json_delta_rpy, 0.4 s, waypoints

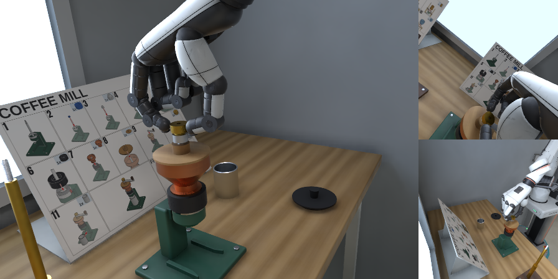R 565 258 1010, 1 0 -100, 99 13 1, 15, tips 24 40 154, 27 90 156, 9 63 99, -14 59 88, -31 58 79. Base. Camera 231 577 1168, 62 -70 -35, -77 -64 -8

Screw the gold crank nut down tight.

{"arm": {"position": {"x": -0.1, "y": -0.1, "z": -0.3}, "grip": 0.03, "thumb": {"thumb_x": -14.3, "thumb_y": 7.9, "thumb_z": -0.4}, "index": {"index_x": 13.6, "index_y": -7.8, "index_z": -0.4}, "middle": {"middle_x": 0.0, "middle_y": 0.0, "middle_z": -0.8}, "ring": {"ring_x": 0.0, "ring_y": -0.1, "ring_z": 0.1}, "little": {"little_x": 0.5, "little_y": 0.1, "little_z": 0.1}}}
